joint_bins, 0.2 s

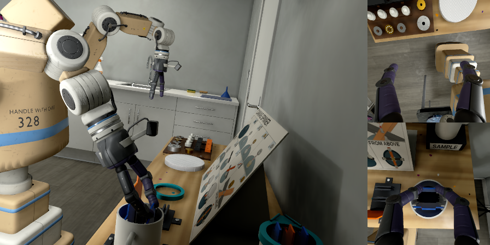R joints 133 43 -123 93 -56 1 -134, 582 -339 922, 59 4 -81, 7 -100 0, 22, tips 0 -19 146, 0 20 146. L joints 162 -10 131 88 76 66 -61, 370 361 1053, 0 0 -100, 0 -100 0, 126, tips 0 75 146, 0 -74 147. Torso joints 339. Base. Camera 713 -835 1175, -17 97 -18, 97 20 13

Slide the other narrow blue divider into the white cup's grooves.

129 128 128 128 127 128 128 43 128 118 131 128 141 133 128 128 128 128 128 128 128 255 128 128 128 128 128 128 128 128 128 128
